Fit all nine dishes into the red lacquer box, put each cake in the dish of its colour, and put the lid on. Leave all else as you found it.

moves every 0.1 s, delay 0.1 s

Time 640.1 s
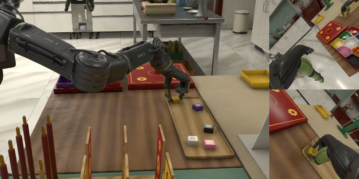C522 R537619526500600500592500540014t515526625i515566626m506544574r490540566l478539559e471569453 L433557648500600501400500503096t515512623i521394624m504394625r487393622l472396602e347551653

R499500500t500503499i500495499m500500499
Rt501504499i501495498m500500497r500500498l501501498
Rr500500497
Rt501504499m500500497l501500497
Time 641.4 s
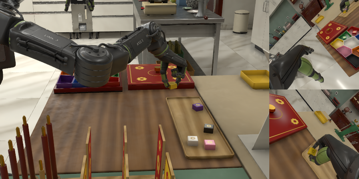C522 R531603534501600500589499545014t515526624i515565625m506544568r490541561l478540555e474565456 L433557648500600501400500503096t515512623i521394624m504394625r487393622l472396602e347551653

R463491548500489500500e508501526
R462496548500489500500
R461498548500489500500
R460499548500489500500
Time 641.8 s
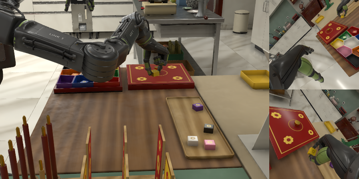C522 R515601555501600500581499559014t515526624i515565625m506544568r490541561l478540555e476567467 L433557648500600501400500503096t515512623i521394624m504394625r487393622l472396602e347551653

R460498548500489500500
R460499547501489500500
R460499547501489500500e501501538
R460499547501489500500
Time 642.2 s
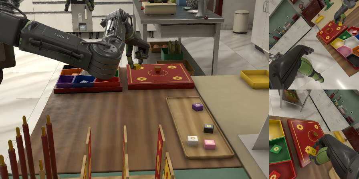C522 R497601576501600500570499571014t515526624i515565625m506544568r490541561l478540555e477569483 L433557648500600501400500503096t515512623i521394624m504394625r487393622l472396602e347551653

R460499546500489500500
R459500545500489500500
R460501544501490500500
R462504541501490500500
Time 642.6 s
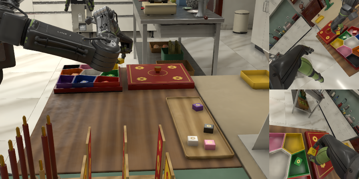C522 R480602596500600500558499582014t515526624i515565625m506544568r490541561l478540555e474571501 L433557648500600501400500503096t515512623i521394624m504394625r487393622l472396602e347551653

R471509531501492500500
R481512520500495500500
R490509509
R497502502501499500500
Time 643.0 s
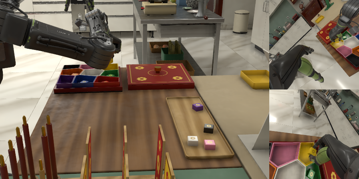C522 R470607607500600500551500586014t515526624i515565625m506544568r490541561l478540555e470573511 L433557648500600500400500503096t515512623i521394624m504394625r487393622l472396602e347551653

hold
hold
hold
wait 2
R500498498
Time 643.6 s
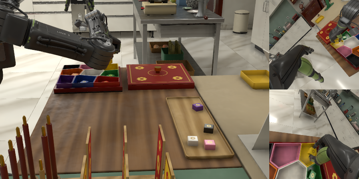C522 R470607607500600501550499586014t515526624i515565625m506544568r490541561l478540555e470573510 L433557648500600500400500503096t515512623i521394624m504394625r487393622l472396602e347551653

hold
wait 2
R501504500
R502510500499500500500
R502516500e498503500
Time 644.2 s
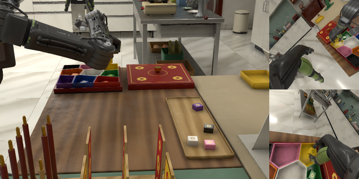C522 R471608607500600501550499586014t515526624i515565625m506544568r490541561l478540555e469574510 L433557648500600501400500503096t515512623i521394624m504394625r487393622l472396602e347551653

R501518500
R500517499
R499514498
R499510498
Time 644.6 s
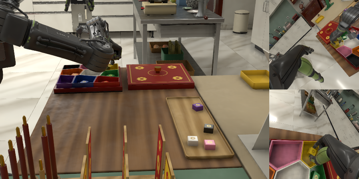C522 R471615607500600500550500586014t515526624i515565625m506544568r490541561l478540555e468576510 L433557648500600501400500503096t515512623i521394624m504394625r487393622l472396602e347550653

R500506499t500503500i500497500
R500502499t500501500i500499500
R499500499t500499500i500501500
Rt500497500i500503500
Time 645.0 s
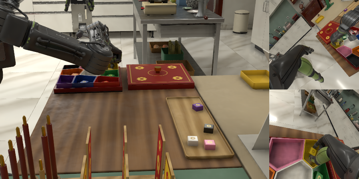C522 R471618607501600500550500586014t515526624i515566626m506544568r490541561l478540555e468577510 L433557648500600501400500503096t515512623i521394624m504394625r487393622l472396602e347550653

hold
hold
Rt500500499i500502500m500500502r500500502l500500502
Rt500501500l501499503
Rt500501500m500500502r500500503
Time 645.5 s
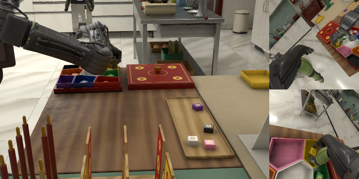C522 R471618607500600500550500586018t515523624i515569626m506544569r490541562l478540557e468577510 L433557648500600501400500503096t515512623i521394624m504394625r487393622l472396602e347550653

Rt500500501m500500502l501499503
Rm500500502r500500502
Rm500500502r500500502
Rm500500502
R500497499m500500502r500499501
R500487499m500500502
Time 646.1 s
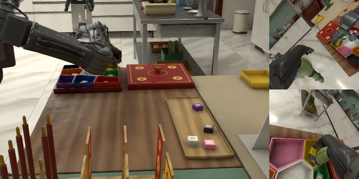C522 R471618607500600500550500586018t515523625i515570626m506544573r490541565l479539560e468577510 L433557648500600501400500503096t515512623i521394624m504394625r487393622l472396602e347550653

R501476497t500496500i500504500
R507470490500501500500
R516469482500503500500
R528477470500506501500
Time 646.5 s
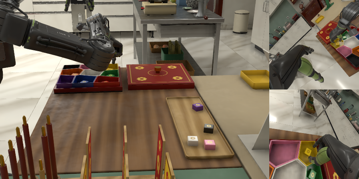C522 R475607603501600500552500585024t515520625i515574626m506544574r490540566l479539560e471572507 L433557648500600500400500503096t515512623i521394624m504394625r487393622l472396602e347550653

R537487459500508501500e514492464
R540495454500508500500e512495459
R541498454500509500500e508497459
R540500454500509500500e505497461
